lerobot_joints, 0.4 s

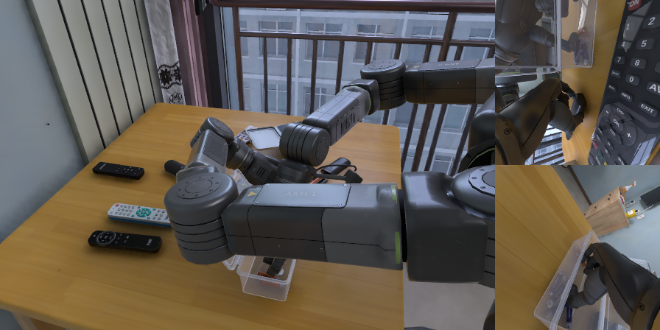R joints 86 0 -91 93 80 -50 -32, 364 212 12, 23 13 -96, -48 88 0, 33, tips 15 13 109, 15 80 110, 6 44 75, -10 40 66, -21 39 59. L joints 88 28 -93 74 134 -90 -158, 453 54 11, -7 -65 -76, 99 -11 0, 13, tips 13 -33 122, 14 -77 123, 6 -45 63, -10 -43 56, -22 -42 51. Torso joints 173. Base. Camera 51 588 573, 57 -58 -58, -74 -67 -5
{"right_j1.pos": 85.9, "right_j2.pos": -0.2, "right_j3.pos": -91.3, "right_j4.pos": 93.2, "right_j5.pos": 80.0, "right_j6.pos": -50.0, "right_j7.pos": -31.7, "right_grip.pos": 35, "right_thumb_x.pos": 15.2, "right_thumb_y.pos": 13.4, "right_thumb_z.pos": 109.1, "right_index_x.pos": 15.5, "right_index_y.pos": 80.2, "right_index_z.pos": 110.5, "right_middle_x.pos": 6.3, "right_middle_y.pos": 43.5, "right_middle_z.pos": 74.6, "right_ring_x.pos": -10.0, "right_ring_y.pos": 40.2, "right_ring_z.pos": 66.4, "right_little_x.pos": -21.0, "right_little_y.pos": 39.2, "right_little_z.pos": 59.4, "left_j1.pos": 88.3, "left_j2.pos": 28.1, "left_j3.pos": -92.9, "left_j4.pos": 74.2, "left_j5.pos": 133.9, "left_j6.pos": -89.9, "left_j7.pos": -158.4, "left_grip.pos": 14, "left_thumb_x.pos": 13.3, "left_thumb_y.pos": -33.1, "left_thumb_z.pos": 121.6, "left_index_x.pos": 13.7, "left_index_y.pos": -77.2, "left_index_z.pos": 123.3, "left_middle_x.pos": 6.3, "left_middle_y.pos": -45.4, "left_middle_z.pos": 62.9, "left_ring_x.pos": -9.8, "left_ring_y.pos": -42.5, "left_ring_z.pos": 56.0, "left_little_x.pos": -21.8, "left_little_y.pos": -41.5, "left_little_z.pos": 50.7, "t1.pos": 173.0, "forward.pos": 0.0, "left.pos": 0.0, "turn_left.pos": 0.0}

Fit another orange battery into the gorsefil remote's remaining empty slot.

{"right_j1.pos": 85.2, "right_j2.pos": -1.4, "right_j3.pos": -91.8, "right_j4.pos": 92.1, "right_j5.pos": 79.0, "right_j6.pos": -49.6, "right_j7.pos": -31.4, "right_grip.pos": 35, "right_thumb_x.pos": 15.6, "right_thumb_y.pos": 13.7, "right_thumb_z.pos": 109.3, "right_index_x.pos": 15.5, "right_index_y.pos": 80.4, "right_index_z.pos": 110.5, "right_middle_x.pos": 6.3, "right_middle_y.pos": 44.3, "right_middle_z.pos": 74.2, "right_ring_x.pos": -10.0, "right_ring_y.pos": 40.3, "right_ring_z.pos": 66.6, "right_little_x.pos": -21.0, "right_little_y.pos": 39.9, "right_little_z.pos": 59.7, "left_j1.pos": 88.0, "left_j2.pos": 28.1, "left_j3.pos": -93.1, "left_j4.pos": 74.4, "left_j5.pos": 133.3, "left_j6.pos": -89.4, "left_j7.pos": -158.6, "left_grip.pos": 0, "left_thumb_x.pos": 21.2, "left_thumb_y.pos": -72.2, "left_thumb_z.pos": 99.6, "left_index_x.pos": 25.7, "left_index_y.pos": -20.3, "left_index_z.pos": 94.3, "left_middle_x.pos": 6.3, "left_middle_y.pos": -45.4, "left_middle_z.pos": 62.9, "left_ring_x.pos": -10.1, "left_ring_y.pos": -42.0, "left_ring_z.pos": 56.1, "left_little_x.pos": -21.5, "left_little_y.pos": -41.5, "left_little_z.pos": 50.8, "t1.pos": 172.7, "forward.pos": 0.0, "left.pos": 0.0, "turn_left.pos": 0.0}
